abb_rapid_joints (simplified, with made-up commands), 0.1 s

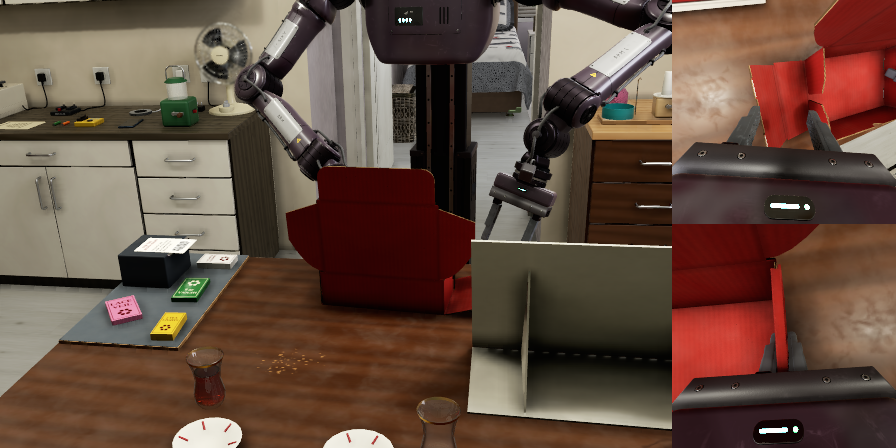R joints 24 37 -71 90 -9 -51 80, 470 -125 26, 51 2 -86, 4 -100 0, 9. L joints 49 64 -81 104 -44 -13 106, 442 217 127, 23 -32 -92, -22 -94 27, 60. Torso joints 850. Base. Camera 1732 338 658, -88 -31 -35, -32 95 -5
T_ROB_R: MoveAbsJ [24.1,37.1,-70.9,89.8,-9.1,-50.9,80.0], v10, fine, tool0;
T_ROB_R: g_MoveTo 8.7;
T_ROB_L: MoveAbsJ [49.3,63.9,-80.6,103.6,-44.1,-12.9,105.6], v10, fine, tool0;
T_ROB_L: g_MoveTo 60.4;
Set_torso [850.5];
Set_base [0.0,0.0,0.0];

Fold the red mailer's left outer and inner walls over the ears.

T_ROB_R: MoveAbsJ [24.5,37.3,-73.4,89.1,-4.8,-49.6,78.6], v100, fine, tool0;
T_ROB_R: g_MoveTo 5.1;
T_ROB_L: MoveAbsJ [45.8,67.3,-79.2,102.5,-38.5,-6.7,108.7], v150, fine, tool0;
Set_base [0.0,-0.1,0.0];
